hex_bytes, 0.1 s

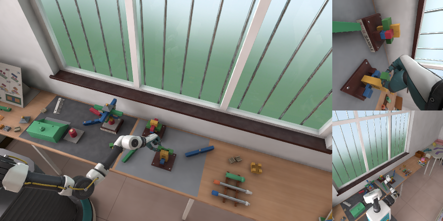R 0 1120 636, 65 73 -22, 31 1 95, 10, tips 16 28 124, 15 62 126, 7 45 63, -10 43 56, -22 41 51. Base. Camera 1228, 3 77 64, 100 -4 0

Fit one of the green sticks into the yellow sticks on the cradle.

8377FE835800800800FFF800800800800800800800800800800800800800800800800800800
